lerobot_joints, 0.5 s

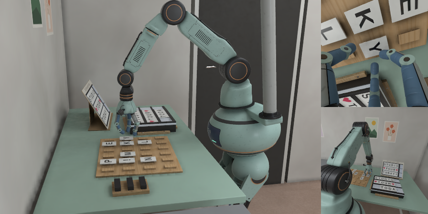R joints 8 37 106 2 30 42, 470 -69 52, 0 0 -100, 62 -79 0, 42, tips 0 -48 147, 17 10 147, -16 10 146. Torso joints 290. Base. Camera 612 1329 541, -20 -94 -26, -98 21 0
{"j1.pos": 8.0, "j2.pos": 36.9, "j3.pos": 105.8, "j4.pos": 1.9, "j5.pos": 30.2, "j6.pos": 42.4, "grip.pos": 29, "thumb_x.pos": 0.0, "thumb_y.pos": -48.3, "thumb_z.pos": 146.6, "index_x.pos": 16.6, "index_y.pos": 9.7, "index_z.pos": 146.7, "middle_x.pos": -16.2, "middle_y.pos": 9.8, "middle_z.pos": 146.1, "t1.pos": 290.2, "forward.pos": 0.0, "left.pos": 0.0, "turn_left.pos": 0.0}

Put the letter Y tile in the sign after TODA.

{"j1.pos": 8.7, "j2.pos": 37.0, "j3.pos": 105.4, "j4.pos": 3.0, "j5.pos": 30.6, "j6.pos": 62.1, "grip.pos": 29, "thumb_x.pos": 0.0, "thumb_y.pos": -48.5, "thumb_z.pos": 146.6, "index_x.pos": 16.2, "index_y.pos": 9.7, "index_z.pos": 146.2, "middle_x.pos": -16.3, "middle_y.pos": 9.9, "middle_z.pos": 146.2, "t1.pos": 290.2, "forward.pos": -0.1, "left.pos": 0.2, "turn_left.pos": 0.0}
